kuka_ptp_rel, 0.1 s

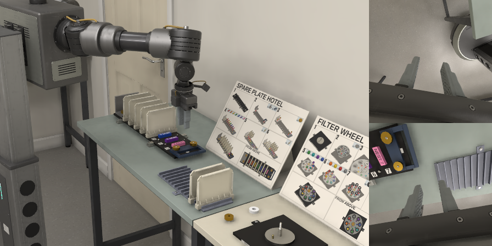R joints 103 72 -118 126 -74 -6 -27, 364 -438 179, 0 2 -100, -18 -98 -2, 30. L joints 107 61 -122 127 -72 -3 -70, 394 391 198, 0 0 -100, -68 -73 0, 40. Torso joints 877. Base. Camera -912 -1887 947, 62 70 -37, 75 -66 0

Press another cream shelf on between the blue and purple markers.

R: PTP_REL {A1 -0.28, A2 3.93, A3 0.84, A4 -1.87, A5 -1.07, A6 -0.05, A7 -5.51}
L: PTP_REL {A1 0.16, A2 -0.02, A3 0.05, A4 0.04, A5 -0.12, A6 0.17, A7 0.07}
SET_torso({t1 -1.2})
